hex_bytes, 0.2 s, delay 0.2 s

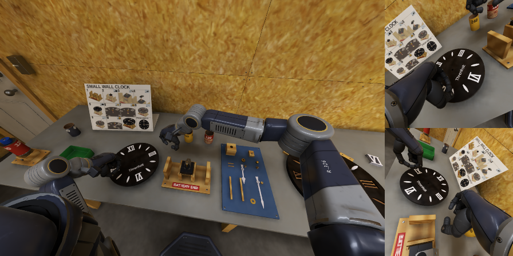R -105 480 364, -8 99 -12, -81 1 59, 12, tips 17 26 106, 18 63 107, 7 44 74, -10 40 66, -21 39 59. L -331 536 270, 14 99 -3, -16 -1 -99, 0, tips 17 -39 106, 19 -51 108, 6 -44 68, -10 -41 61, -21 -40 55. Base. Camera 635, 0 70 71, 100 0 0

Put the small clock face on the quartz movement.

7FC8EC8D87AB87594FF608008218018027E68018008008008008008008008008007197D585684685E65CFE9800800800800800800800800800800800800800800800800800800
